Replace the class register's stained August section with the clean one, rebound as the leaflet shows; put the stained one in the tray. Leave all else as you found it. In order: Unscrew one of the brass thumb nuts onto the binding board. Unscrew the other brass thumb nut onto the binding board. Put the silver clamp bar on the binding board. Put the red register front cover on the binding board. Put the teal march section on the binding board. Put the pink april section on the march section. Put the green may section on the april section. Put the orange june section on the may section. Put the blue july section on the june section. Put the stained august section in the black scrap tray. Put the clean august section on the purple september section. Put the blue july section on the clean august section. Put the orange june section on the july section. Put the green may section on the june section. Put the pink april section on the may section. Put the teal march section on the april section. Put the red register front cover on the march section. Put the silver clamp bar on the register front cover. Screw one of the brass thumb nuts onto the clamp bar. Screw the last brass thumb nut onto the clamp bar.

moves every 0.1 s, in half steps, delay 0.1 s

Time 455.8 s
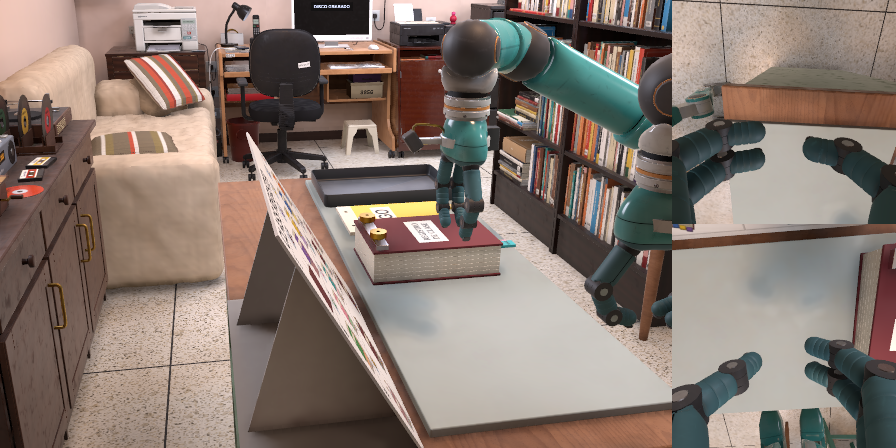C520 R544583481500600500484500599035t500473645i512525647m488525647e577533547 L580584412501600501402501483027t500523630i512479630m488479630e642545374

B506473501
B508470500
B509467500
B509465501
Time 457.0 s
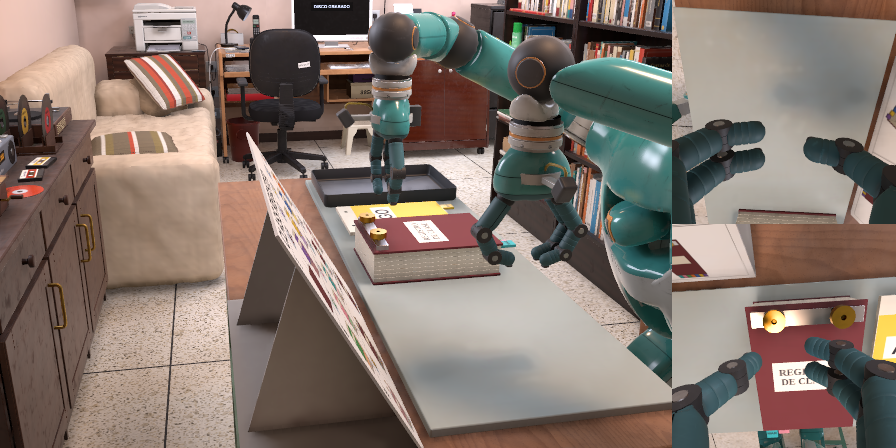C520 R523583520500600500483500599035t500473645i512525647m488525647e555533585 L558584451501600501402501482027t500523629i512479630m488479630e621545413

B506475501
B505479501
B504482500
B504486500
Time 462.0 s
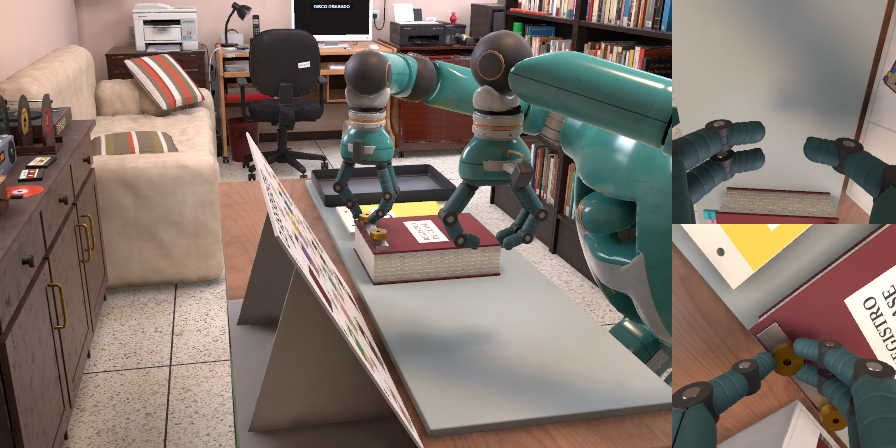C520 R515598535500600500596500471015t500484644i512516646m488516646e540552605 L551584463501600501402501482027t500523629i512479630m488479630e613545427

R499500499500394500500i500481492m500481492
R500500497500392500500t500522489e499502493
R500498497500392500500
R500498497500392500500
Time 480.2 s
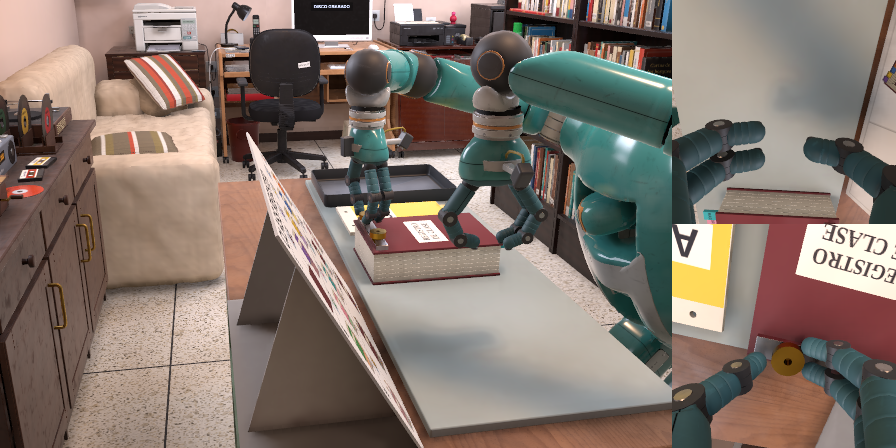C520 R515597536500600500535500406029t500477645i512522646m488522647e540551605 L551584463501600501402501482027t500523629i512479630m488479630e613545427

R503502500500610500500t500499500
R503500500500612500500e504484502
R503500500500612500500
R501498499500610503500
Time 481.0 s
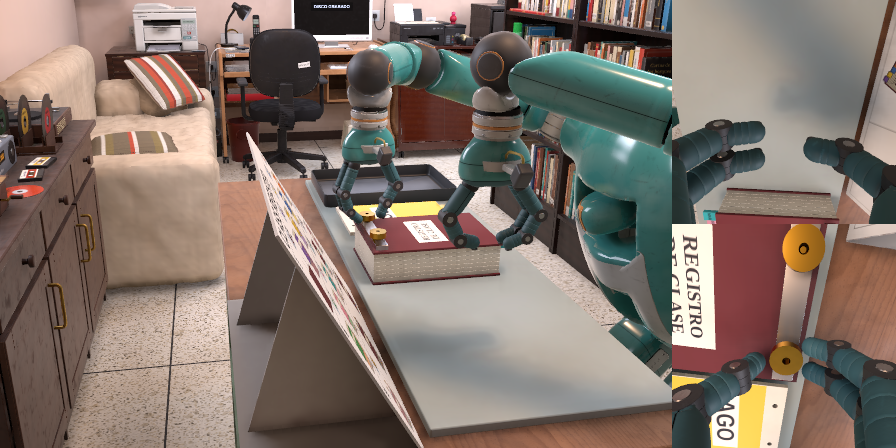C520 R516598535500600501403500474030t500476645i512523646m488522647e542546605 L551585463501600501402501482027t500523629i512479630m488479630e613545427

R501500499500610500500e506484497
R499500499500610500500
R497498497499610501500
R499500499500610500500e506486497
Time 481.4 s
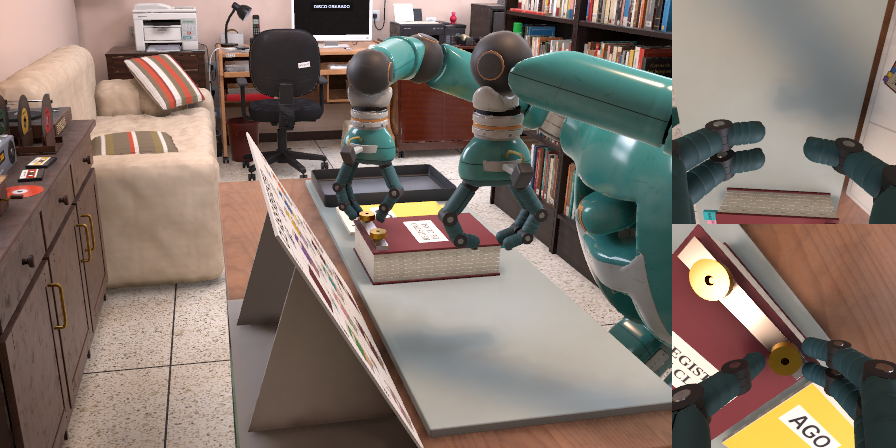C520 R516597535500600500416500554030t500476645i512523646m488522647e543543605 L551584463501600501402501482027t500523629i512479630m488479630e613545427

R499500499500610500500
R499500499500610500500
R499500499500602500500e507486499
R499500499500564500500
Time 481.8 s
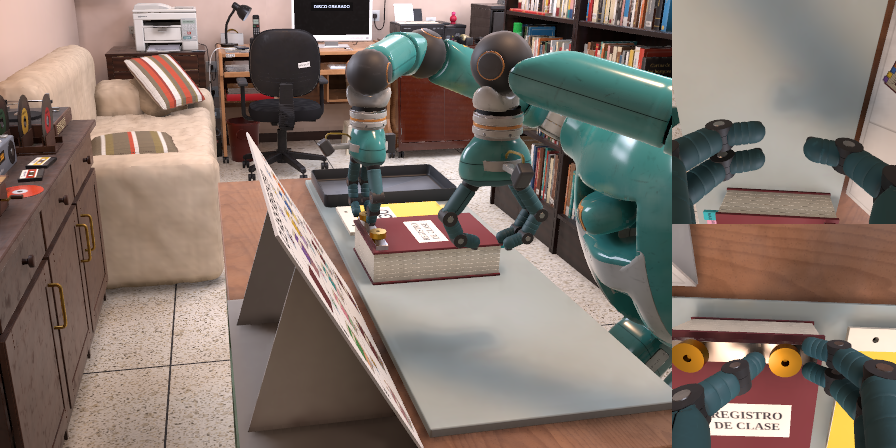C520 R516598535500600500483500599030t500476645i512523646m488522647e544540604 L551584463501600501402501482027t500523629i512479630m488479630e613545427

hold
R500500500500504500500
hold
hold
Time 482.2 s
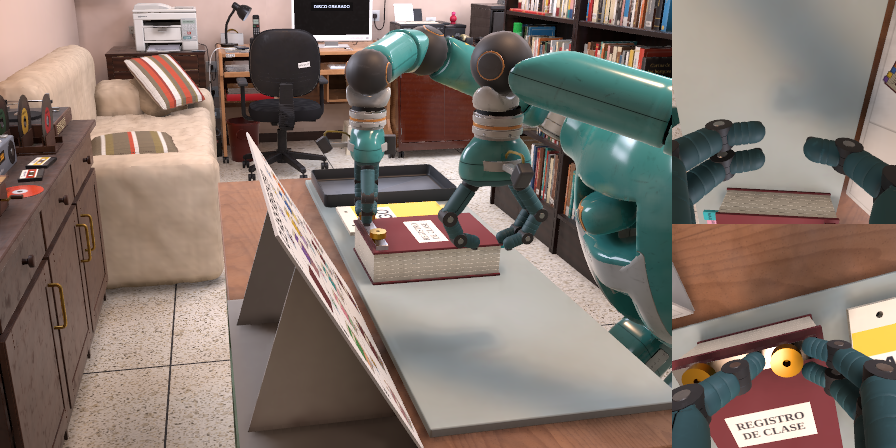C520 R515597534500600500502500600030t500476645i512523646m488522647e544539603 L551584463501600501402501482027t500523629i512479630m488479630e613545427

Rt500503500i500497500m500496500
R500500503t500504500i500496500m500495500
Rm500495500
Rt500504501i500496501m500496500
Rt500501500i500496500
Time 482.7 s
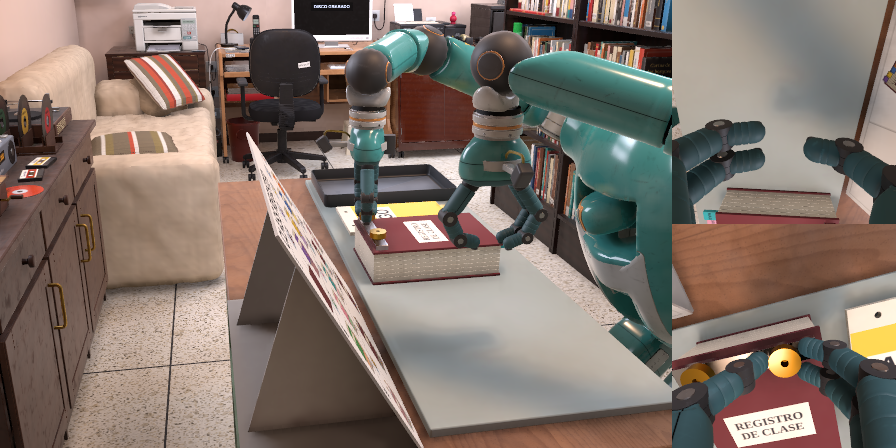C520 R515597535500600500502500600023t500479645i512520646m488518647e544539604 L551584463501600501402501482027t500523629i512479630m488479630e613545427

Rt500505498i500497499m500496498
Rt500514494i500491496m500489496
Rt500515494m500488495
R500500500500498500500t500515494i500491497m500487496
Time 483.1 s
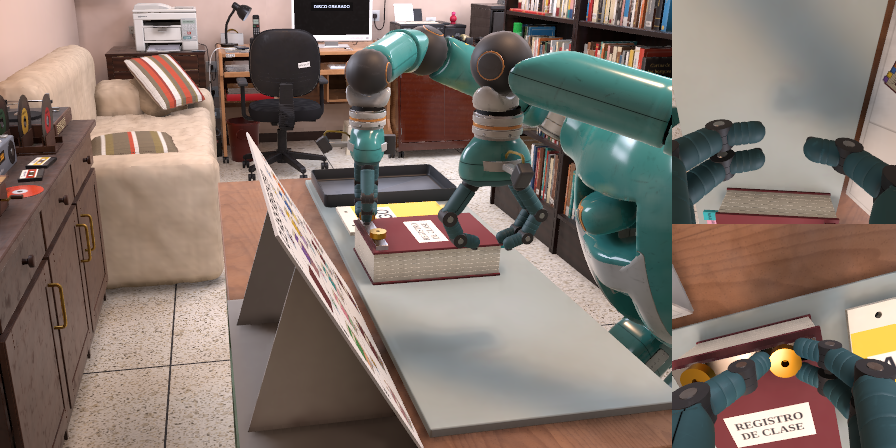C520 R515598535500600500502500600017t500482645i512515645m488516646e544539604 L551584463501600501402501482027t500523629i512479630m488479630e613545427

R500500500500488500500t500518492i500489496m500485494
R500500500500476500500t500521490i500486495m500482493
R500500500500452500500i500487495
R501500501500430500500t500522490i500486495m500481493
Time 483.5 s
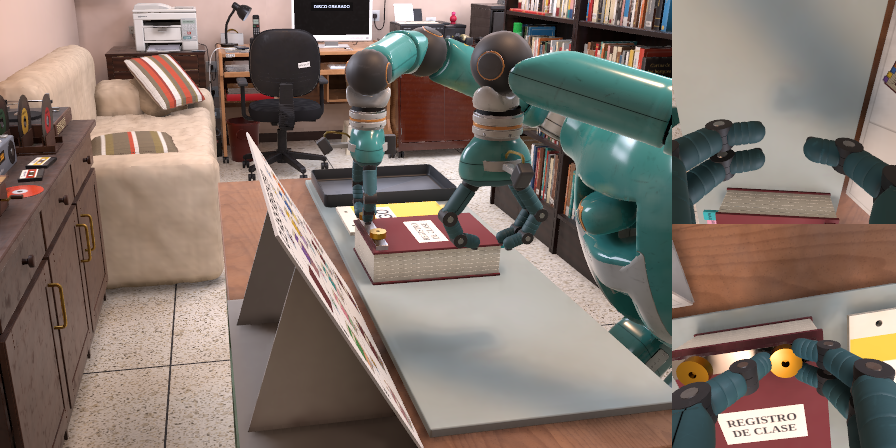C520 R516598535500600500488500599015t500483644i512514645m488515646e544539604 L551584463501600501402501482027t500523629i512479630m488479630e613545427

R501500501500410500500t500521490i500487495m500482493e497506503
R501500501500396500500
R503500503500390500500
R501500504500390500500t500524488i500485493m500480491
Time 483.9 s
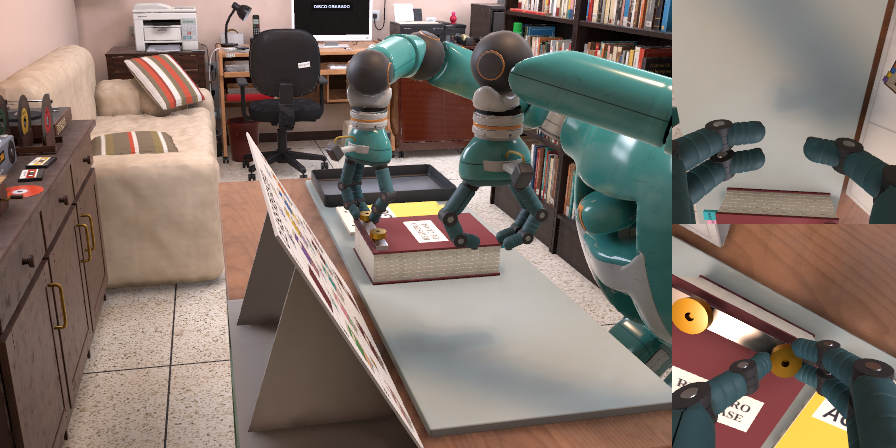C520 R516598535500600500434500575015t500483644i512514645m488515646e543542604 L551584463501600501402501482027t500523629i512479630m488479630e613545427

R501500504500390500500t500527487i500483493m500478490e497508506
R500500506501390499500t500527486i500482492
R500500506501390499500
R500500506501390499500t500526487i500483493
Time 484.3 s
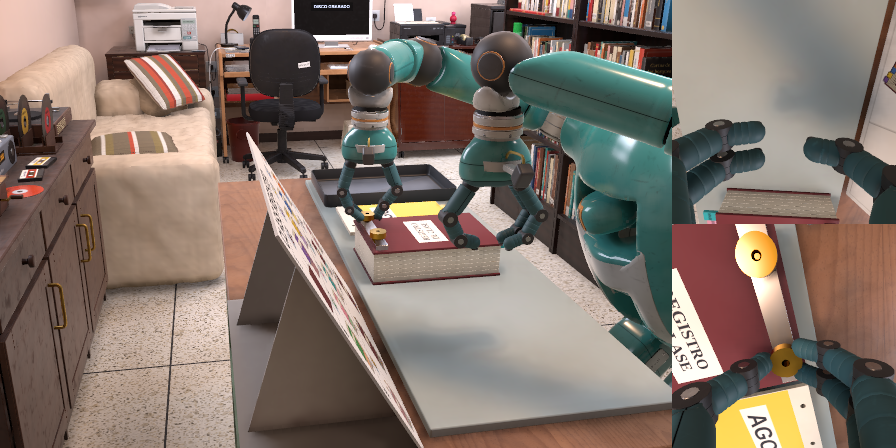C520 R516597535500600500400500491015t500483644i512514645m488515646e542544605 L551584463501600501402501482027t500523629i512479630m488479630e613545427

R498500507500390500500e496512504
R497500506500390500500t500525488
R497500506501390499500e499506501
R497500506501390499500t500523488i500484493m500479491
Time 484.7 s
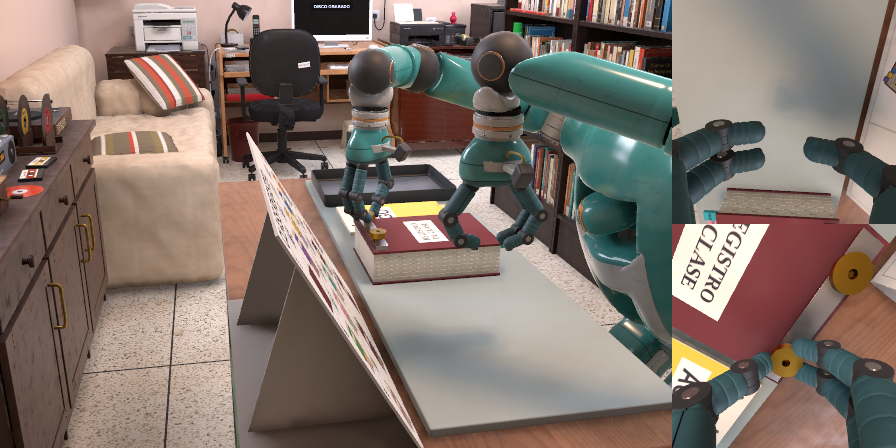C520 R516597535499600500440499420015t500483644i512515645m488515646e541548606 L551584463501600501402501482027t500523629i512479630m488479630e613545427

R496500504501390499500
R494500505501390499500
R496500504500390500500t500522489i500484494m500480491e497508500
R494500503500392500500
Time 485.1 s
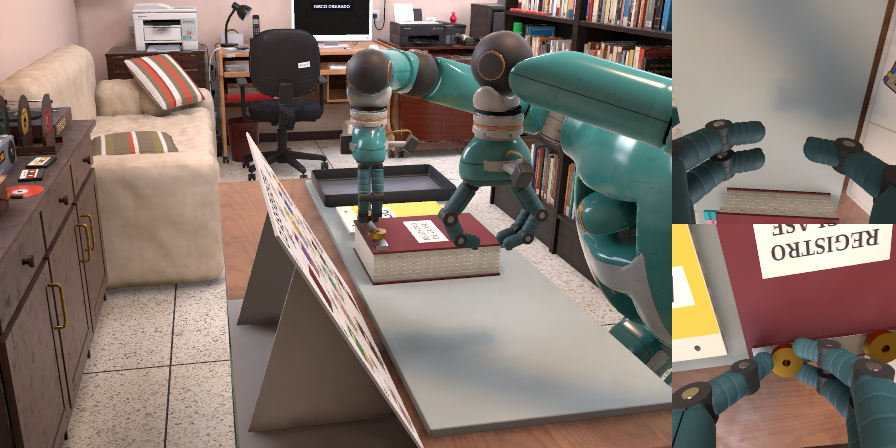C520 R516597535500600500509500400015t500484644i512515645m488515646e540550605 L551584463501600501402501482027t500523629i512479630m488479630e613545427

R494500503500392500500
R496500501503390500500e499508496
R494500500503390500500
R494500500500390500500e499504496
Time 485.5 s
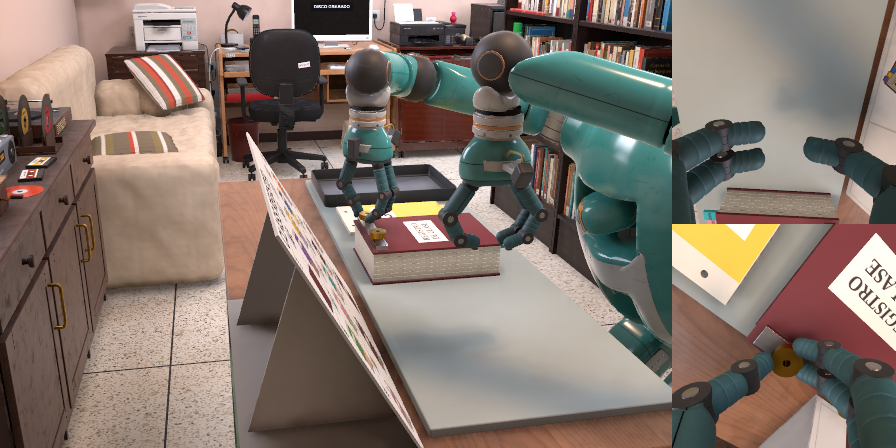C520 R515597535500600500585500448015t500484644i512515646m488516646e540552605 L551584463501600501402501482027t500523629i512479630m488479630e613545427

R497500500500390500500
R497500500500390500500
R499500499500390500500e499504496
R499500499500390500500
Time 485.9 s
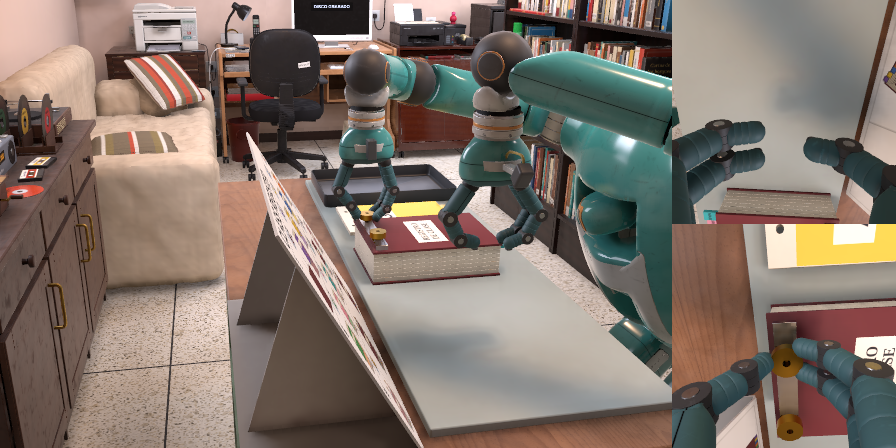C520 R515597535501600500596499528015t500484644i512515646m488516646e540554604 L551584463501600501402501482027t500523629i512479630m488479630e613545427

R499500499499390501500t500521490i500485494
R500500500499398501500
R500500500500436500500e499500499
R500500500500476500500
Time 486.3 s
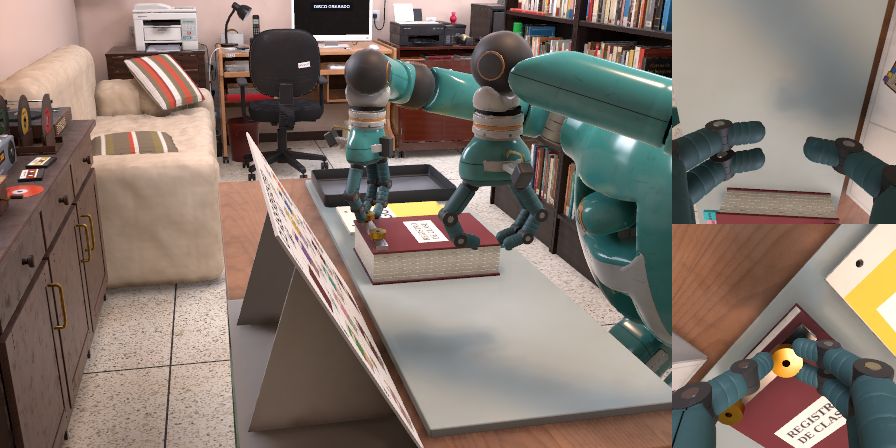C520 R515597535500600500555500583015t500483644i512515645m488516646e539556604 L551584463501600501402501482027t500523629i512479630m488479630e613545427

hold
hold
R499500501500506500500t500517493i500489496m500484494
R499500501500516500500t500506498i500496499m500494498
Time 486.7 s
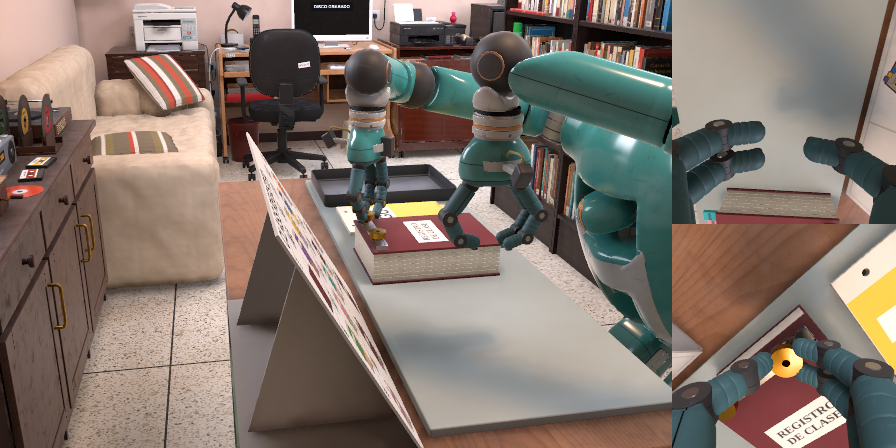C520 R515597535500600500546500589015t500483644i512515645m488516646e539555604 L551584463501600501402501482027t500523629i512479630m488479630e613545427

R499500501501546501500t500499500i500501500m500501500
R499500501501578501500t500498500i500502500m500502500
R499500501500598500500t500498500i500503500m500503500e503490503 Le499500501
R499500501499606501500t500497500i500504500m500503500
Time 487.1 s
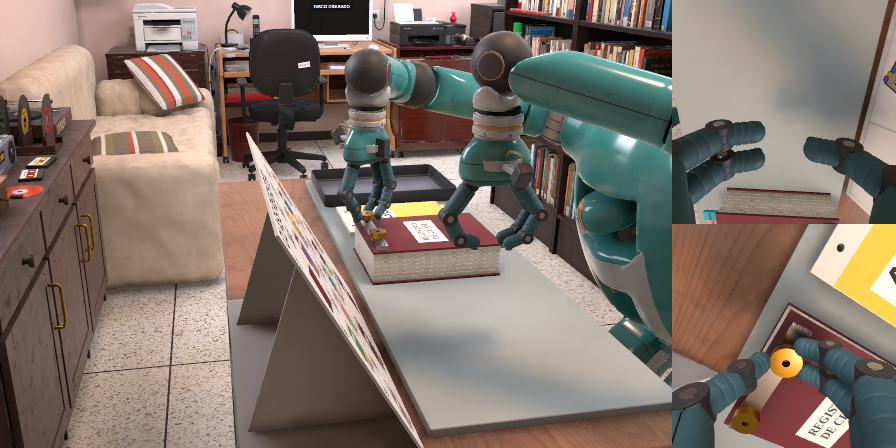C520 R515597535500600501579500561020t500480645i512516646m488518647e539555604 L551584463501600501402501482027t500523629i512479630m488479630e613545427

R499500501499608501500
R499500501500608500500t500500499e503490503
R499500501500610500500m500500499
R501500501500610500500m500499499
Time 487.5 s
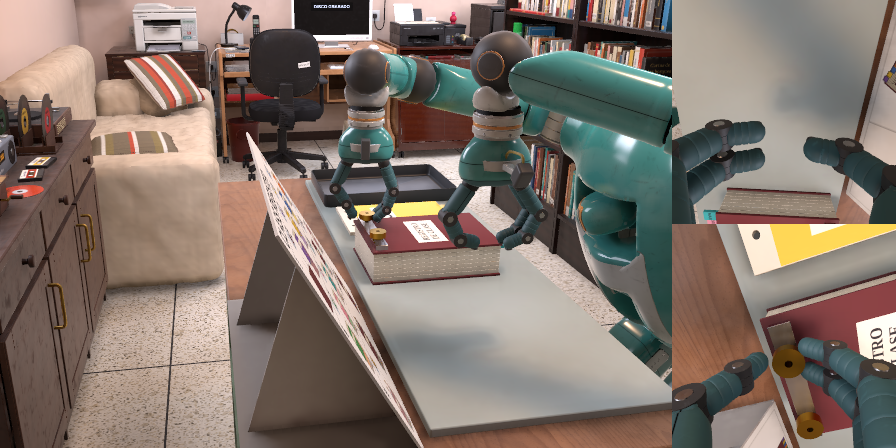C520 R515597535500600500599500484025t500479644i512520646m488521647e540553605 L551584463501600501402501482027t500523629i512479630m488479630e613545427

R501500501500610500500e503494506
R501500501500610500500m500499500
R501500501501608501500e504488504
R501500501500608500500
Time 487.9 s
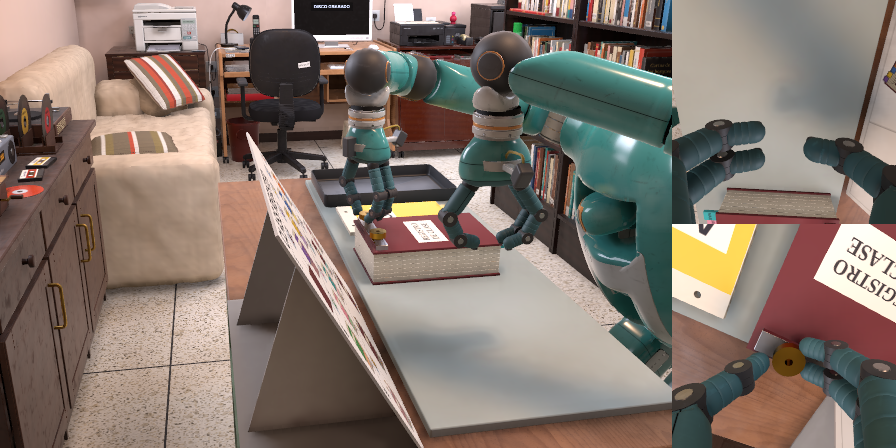C520 R515597536500600500555500416024t500479644i512521646m488521646e540552605 L551584463501600501402501482027t500523629i512479630m488479630e613545427

R501500501500610500500
R501502501500610500500i500499500e504488504
R501500499499610501500
R501498499500610500500
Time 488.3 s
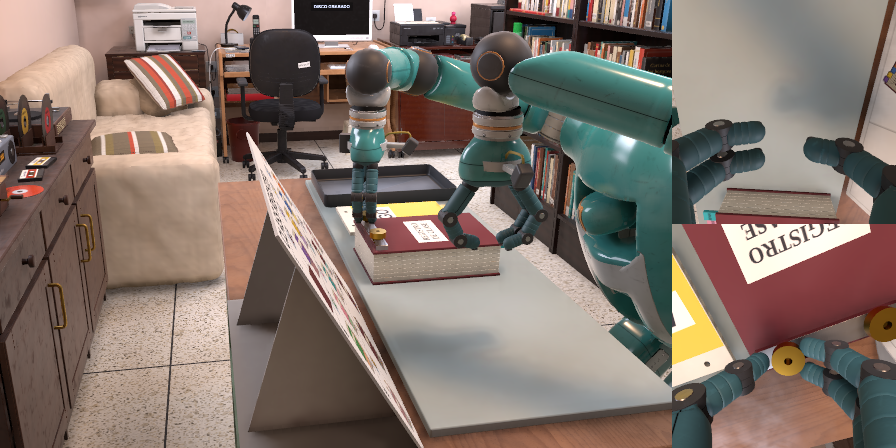C520 R516597536500600500476500403024t500479644i512521646m488521646e541549606 L551585463501600501402501482027t500523629i512479630m488479630e613545427

R501500499500608500500e504486499
R501500499501608501500
R501498499500610500500
R501500499499610501500
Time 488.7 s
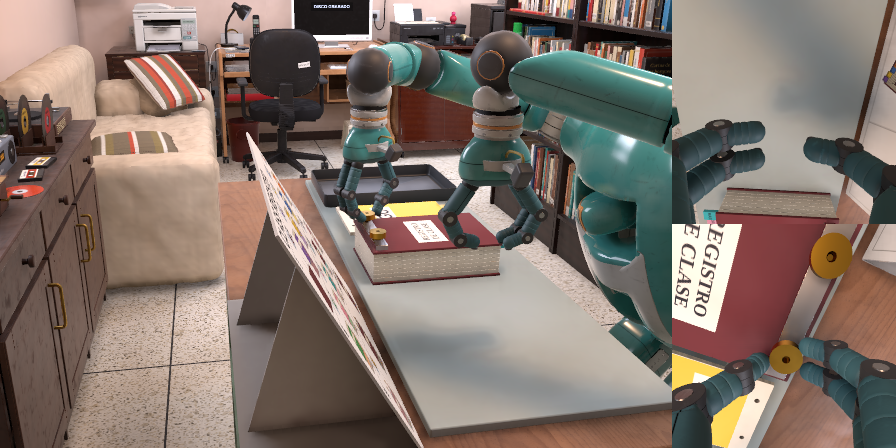C520 R516597536500600501412500452024t500479644i512520646m488521646e542546605 L551584463501600501402501482027t500523629i512479630m488479630e613545427

R500500497499610501500t500499501i500501500m500502500e504486499
R500500497500608500500
R500500497500608500500t500498501i500502500
R499500499500610500500e506486497
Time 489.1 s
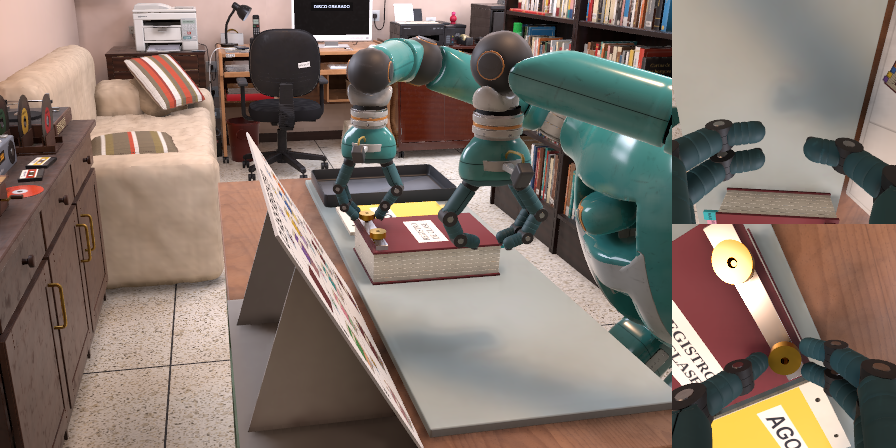C520 R516597535500600500405500532026t500478645i512521646m488522646e542544605 L551584463501600501402501482027t500523629i512479630m488479630e613545427

R499500499500610500500t500498500
R499498499500608500500i500501500e507482496
R499500499499608501500
R497500500500602503500
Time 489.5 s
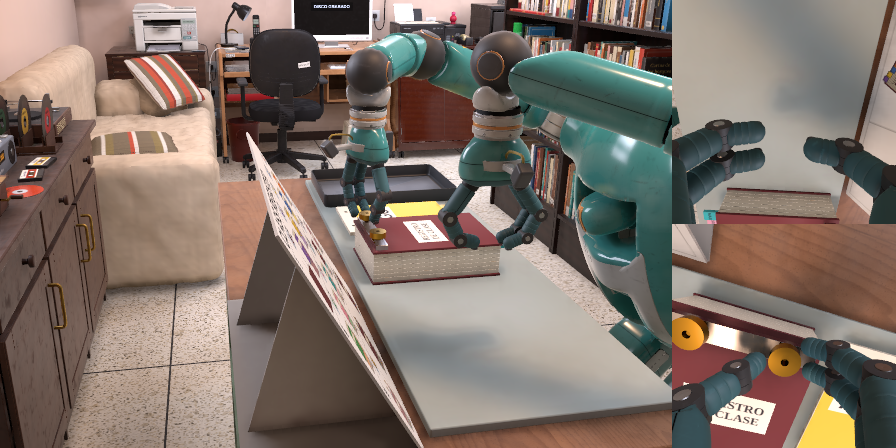C520 R516597535500600500450500587029t500477645i512522646m488522646e544541604 L551584463501600501402501482027t500523629i512479630m488479630e613545427

R497500500500564500500
R499498499500522500500
hold
hold
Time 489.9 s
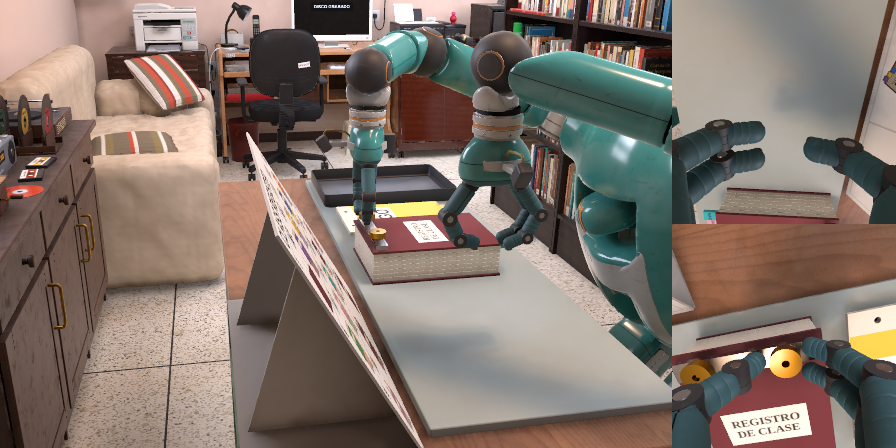C520 R515597535500600500497500600029t500476645i512522646m488522646e544540604 L551584463501600501402501482027t500523629i512479630m488479630e613545427

R503502500t500503500i500497500m500497500
R503504500500498500500i500496500m500496500
R500502500500490500500t500503501
R500500500500476500500t500504501i500496501m500496501
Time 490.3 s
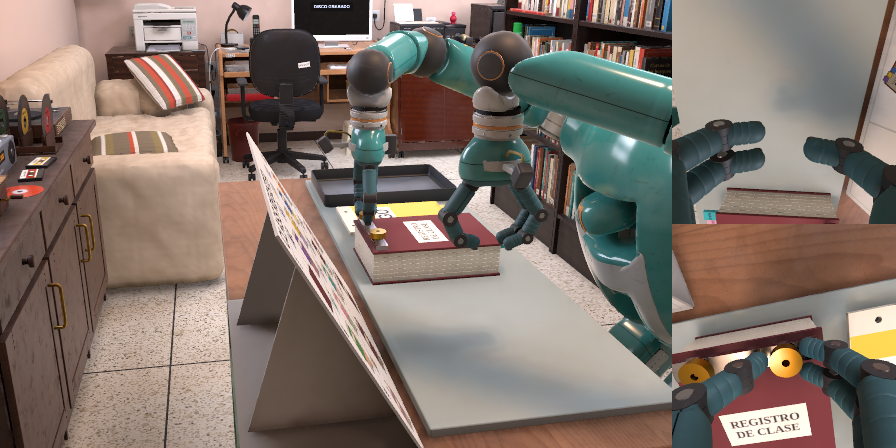C520 R516598535500600500495500600024t500479645i512520646m488520646e544540604 L551584463501600501402501482027t500523629i512479630m488479630e613545427

R500500500500452500500t500504500i500496500m500496500e497502497
R501500499500430500500t500503498i500498499m500498499
R503500500501410499500t500512494i500492496m500491496
R501502501501396499500t500515493i500490496m500488495e497512506
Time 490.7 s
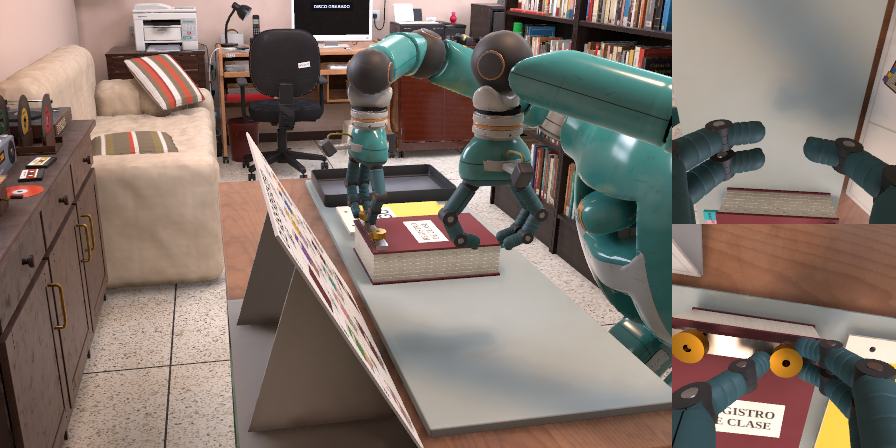C520 R516597534499600500463500593020t500481645i512517646m488518647e544541604 L551584463501600501402501482027t500523629i512479630m488479630e613544427

R501500501500392500500t500519492i500486495m500484494
R503498503500392500500t500526487i500481492m500479491
R501500504501390499500t500529484i500478490m500476489
R501500504501390499500t500531481i500476488m500473487e497508503
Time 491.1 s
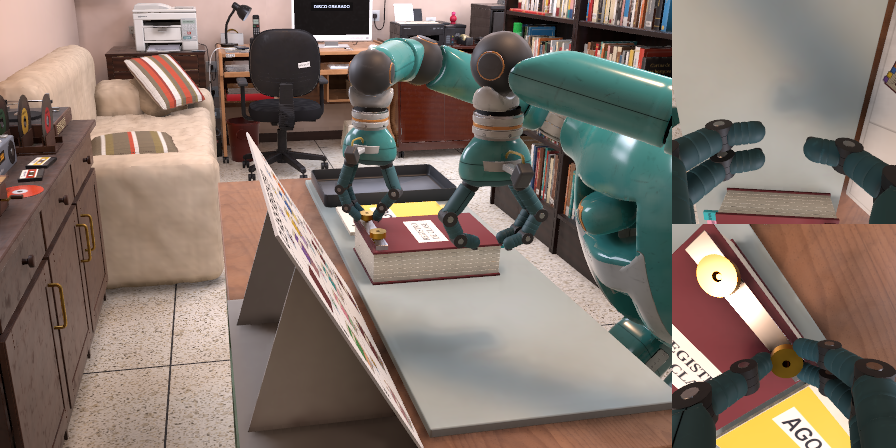C520 R516598535499600500408499538016t500483644i512515645m488517646e543544605 L551584463501600501402501482027t500523629i512479630m488479630e613545427

R498500504499392499500t500530482i500477489m500474487
R498498504499392499500t500529483m500474488
R498498504501390499500
R498500504503390500500e499508501
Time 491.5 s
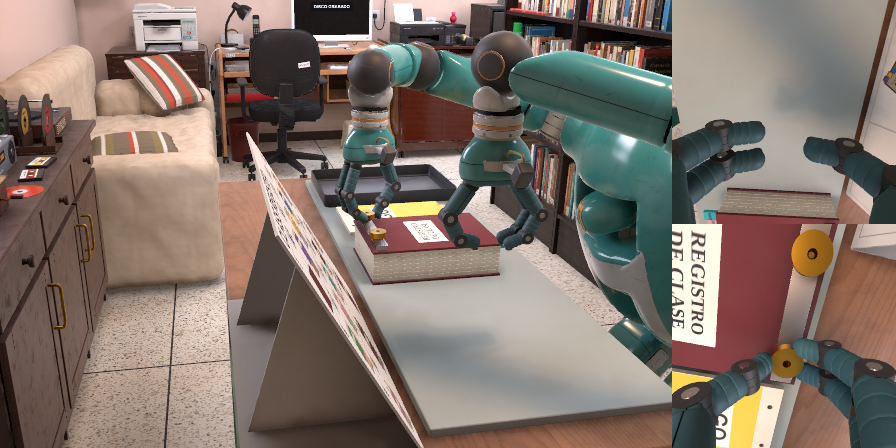C520 R516598535500600499409500458015t500484644i512515645m488517646e542547606 L551584463501600501402501482027t500523629i512479630m488479630e613544427

R497500503500390500500
R496498504500390500500
R496500504501392499500e497508497
R496500501501392499500
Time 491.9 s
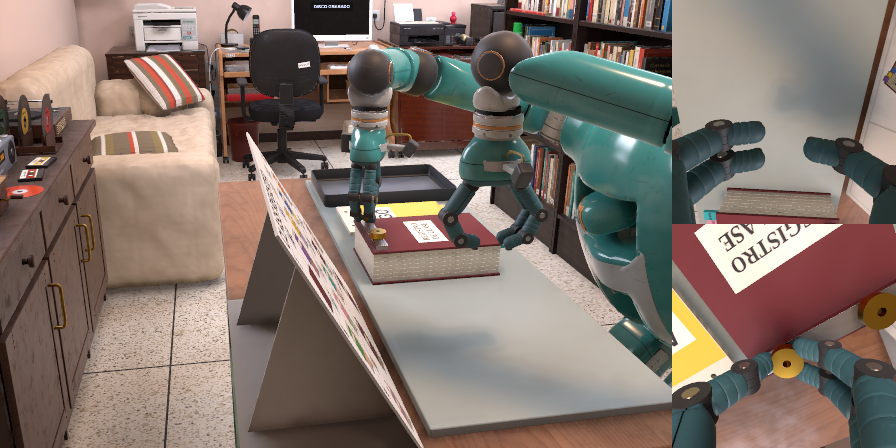C520 R516598536500600500480500402015t500484644i512515645m488517646e541549606 L551584463501600501402501482027t500523629i512479630m488479630e613545427

R496500501501390499500
R496500501500390500500e499506499
R497500500500392500500
R497500500501392501500
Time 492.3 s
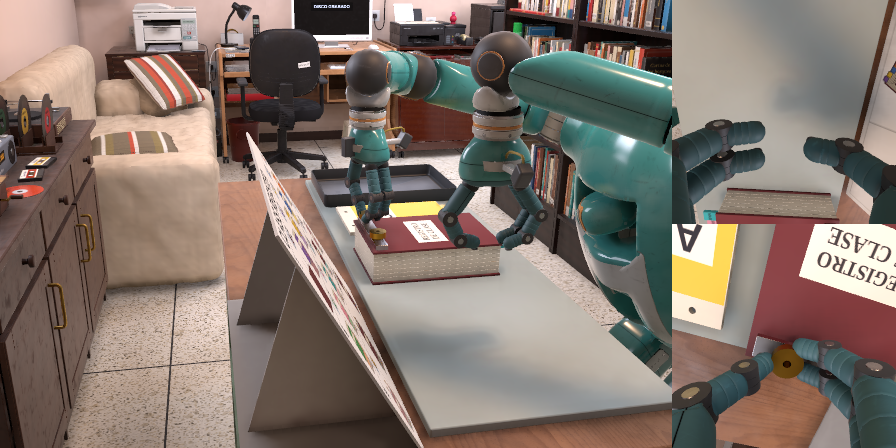C520 R515598536500600500558500419015t500484644i512515645m488517646e540551605 L551585463501600501402501482027t500523629i512479630m488479630e613545427

R496500498501390501500
R497500497500390500500e499506496
R499500499500392500500
R499500499500390500500
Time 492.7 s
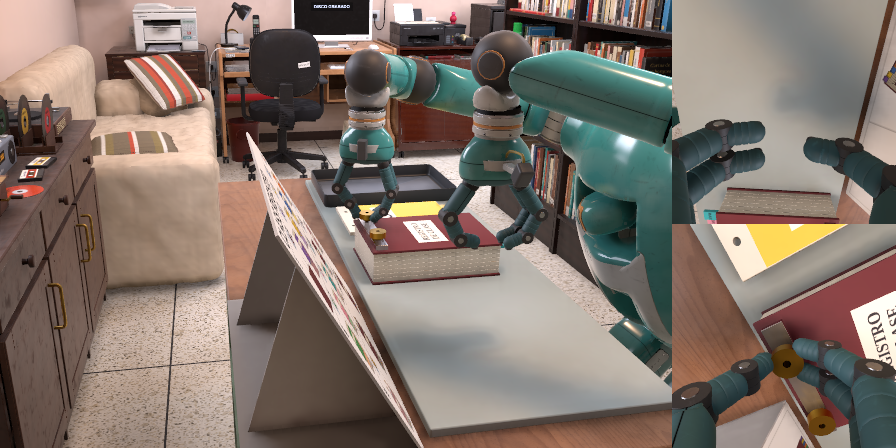C520 R515597535500600500599500488015t500484644i512515645m488517646e540553605 L551584463501600501402501482027t500523629i512479630m488479630e613545427

R500500497500390500500t500529483m500473487e500502497
R500500497500390500500
R501500499500390500500
R501500499500398500500t500530483i500476489
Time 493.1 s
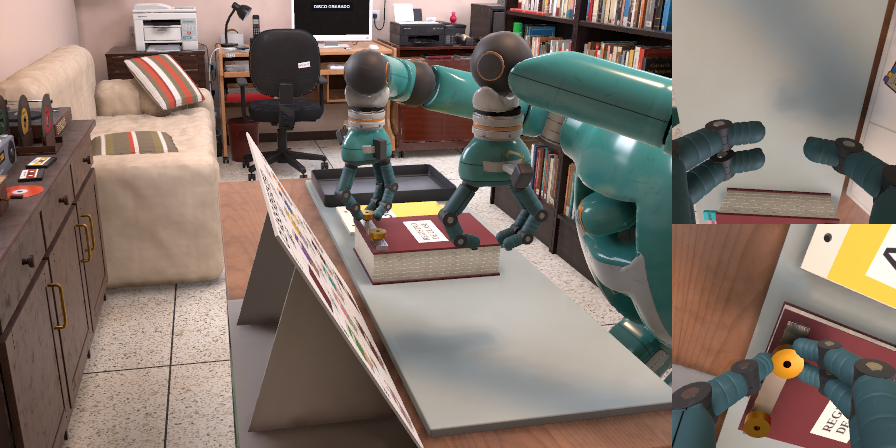C520 R515597535500600500576500565015t500484643i512515645m488517646e539555604 L551584463501600501402501482027t500523629i512479630m488479630e613545427

R501500499500438500500
R501500499500478500500
R500500500t500528485i500478490m500474488
Rt500522489i500482492m500479490
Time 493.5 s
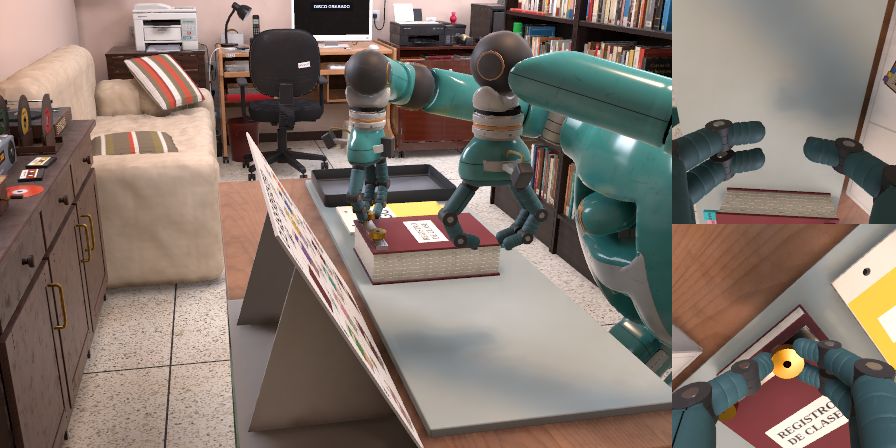C520 R515597535500600500546500589015t500484643i512515645m488517646e539556603 L551584463501600501402501482027t500523629i512479630m488479630e613545427

Rt500520491i500484493m500481492
R500492500e503490500
R500484500e504484499 Le499504499
R500480500
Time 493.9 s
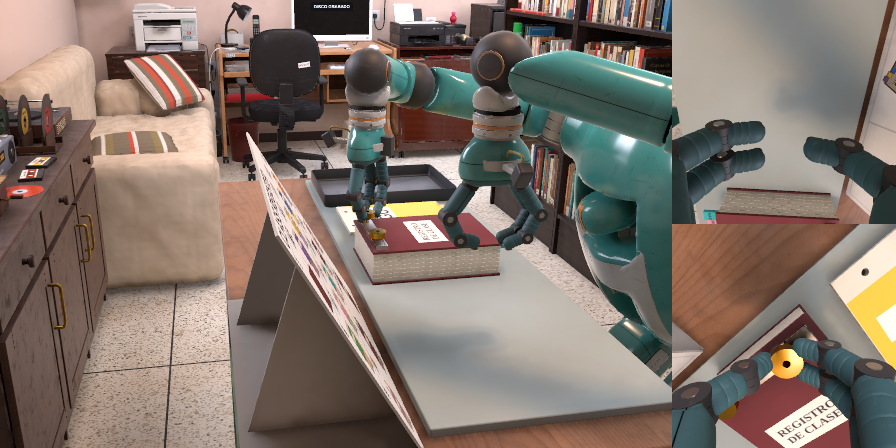C520 R515596535500600500546500589016t500483644i512515645m488517646e539556604 L551584463501600501402501482027t500523629i512479630m488479630e613544427

R500486500
R500488500
hold
Rt500520491i500485494
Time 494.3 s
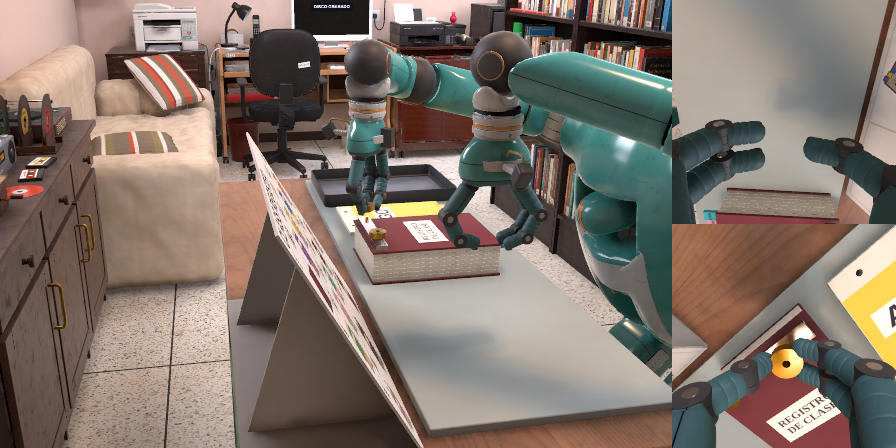C520 R515594535500600500546500589016t500483644i512515645m488517646e540553603 L551584463501600501402501482027t500523629i512479630m488479630e613545427

hold
R500500500500502500500
R493498504500518500500
R485498511500536500500
R478500517501560501500
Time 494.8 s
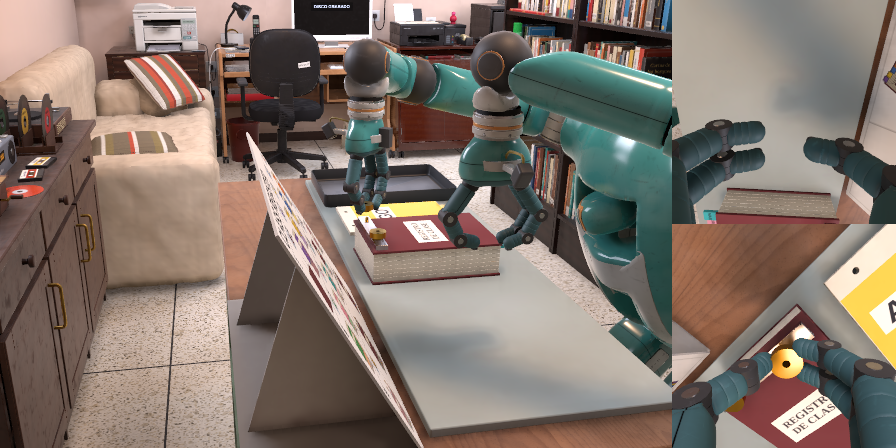C520 R514593535500600500554500584016t500483644i512515645m488517646e540553603 L551584463501600501402501482027t500523629i512479630m488479630e613545427

R472500523501580501500
R467498527500592500500t500521490e502494514
R464498529500600500500t500524488i500482492m500478490e503490516
R463498531500602500500t500527485i500479490m500476488e501492510
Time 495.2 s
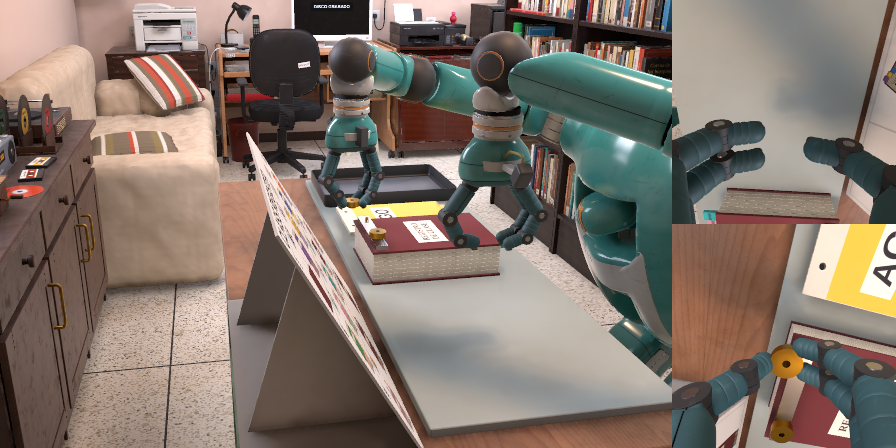C520 R508593541500600500593500537016t500483644i512515645m488517646e540553605 L551585463501600501402501482027t500523629i512479630m488479630e613545427

R464498529500602503500t500528484m500474487e501492510
R464504529501602501500i500478490
R464508529500602500500t500529484i500477489
R463522531500602500500m500473487
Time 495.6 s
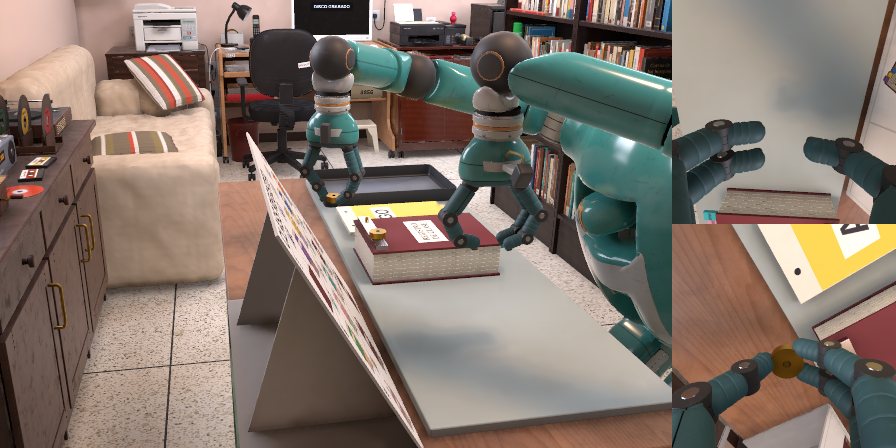C520 R500593547500600500592500461015t500484644i512515645m488517645e540552608 L551584463501600501402501482027t500523629i512479630m488479630e613546427

R463538531500602503500t500530483i500476488m500473486e498512515
R464562529500600503500e494520514
R469576525500592500500t500529483
R479578519500564500500
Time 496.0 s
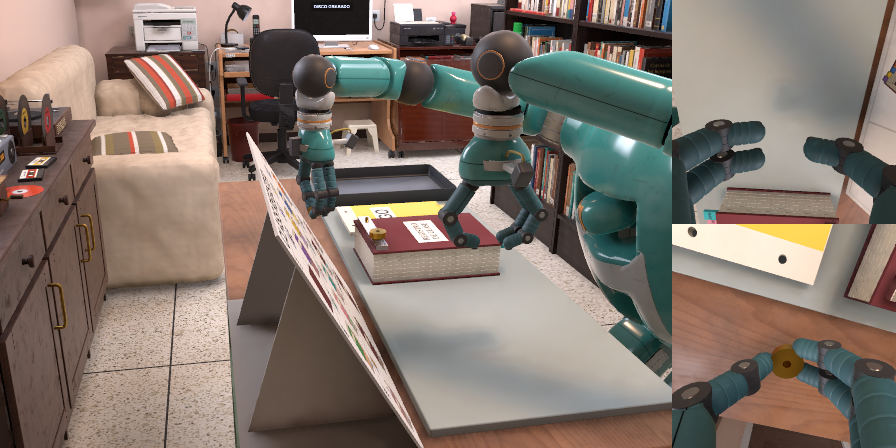C520 R492604553500600500540500408015t500484644i512515645m488516645e539555610 L551584463501600501402501482027t500523629i512479630m488479630e613545427

R490566509501532501500
R497546506501512501500t500528485i500478490m500475488
R500528500t500522489i500482492m500479490
R500514500t500520491i500484493m500481492
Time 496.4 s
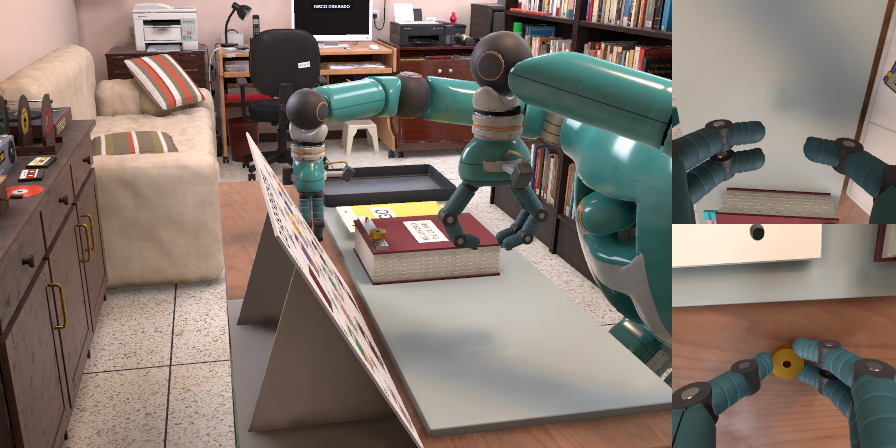C520 R490616555500600501518501402015t500484644i512515645m488516645e538562612 L551584463501600501402501482027t500523629i512479630m488479630e613545427

hold
Rt500524488i500481492m500478490
Rt500528485i500479490m500476489
R500502500499500499500t500523489i500483493m500480492
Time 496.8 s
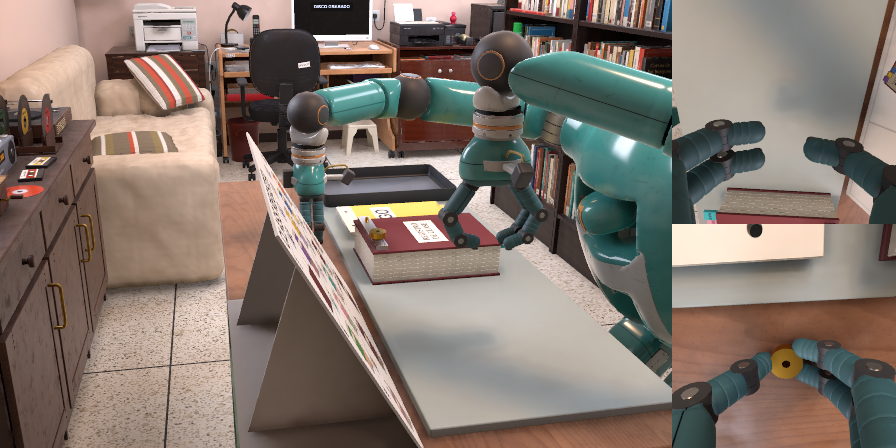C520 R490617555499600501518501402015t500483644i512515645m488516645e538563612 L551584463501600501402501482027t500523629i512479630m488479630e613545427

Rt500508497i500494498m500493498
R500500500500500500500t500499500i500501500m500501500
Rt500498500i500502500m500502500
Rt500497500i500503500m500503500
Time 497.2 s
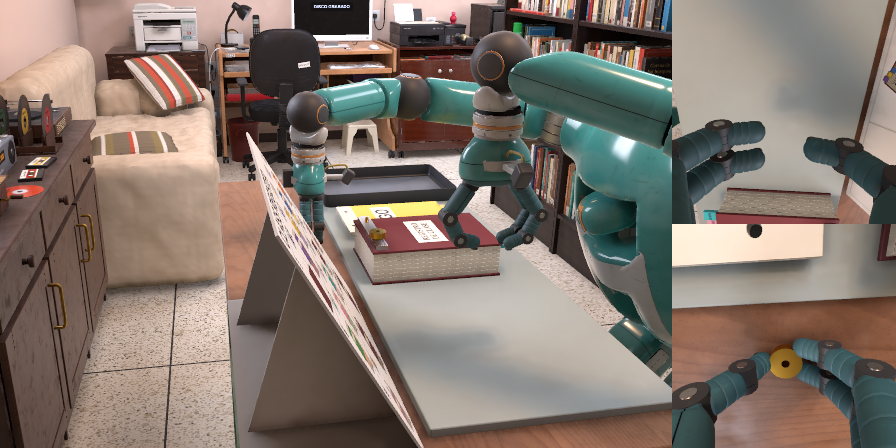C520 R490617555500600500517500402019t500481644i512516645m488518645e538563612 L551584463501600501402501482027t500523629i512479630m488479630e613545427

Rt500497500i500504500m500504500
Rt500494501i500508501m500507501
Rt500493501m500508501
R500496500t500493501i500507501m500508501
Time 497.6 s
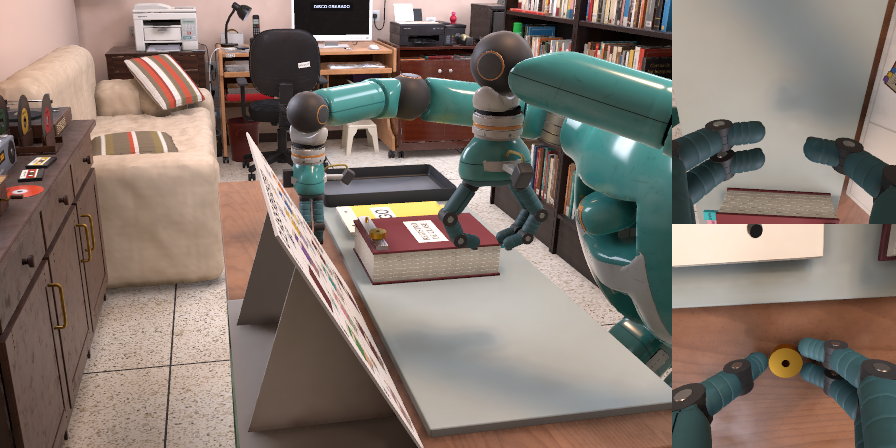C520 R490617555500600500517500402028t500477645i512521646m488522646e538563612 L551584463501600501402501482027t500523629i512479630m488479630e613545427

R500480500t500494501i500506501m500506501
R500458500t500499501i500503501m500502501
R500440500t500501500i500500501m500498500
R500432500t500502500i500499500e503462489
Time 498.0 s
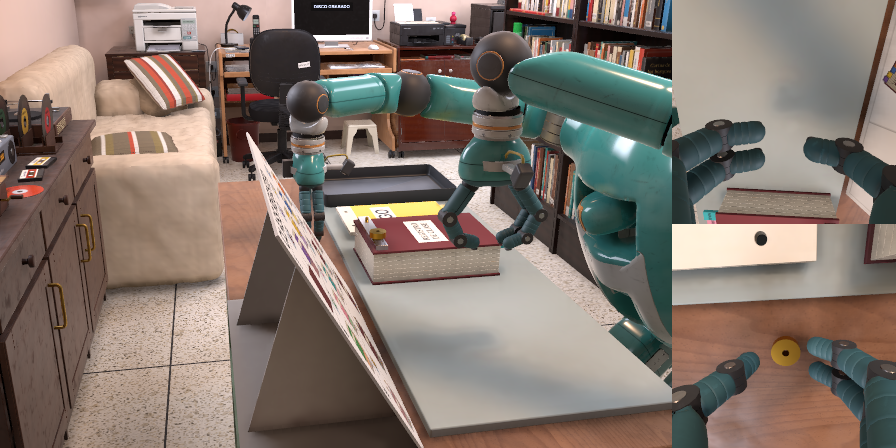C520 R490611555500600500518500402039t500471646i512527647m488528647e539561612 L551584463501600501402501482027t500523629i512479630m488479630e613545427

R499428499e508462488
R503432494500510500500e505466482
R512450481500542500500e507470481
R521468470500572500500
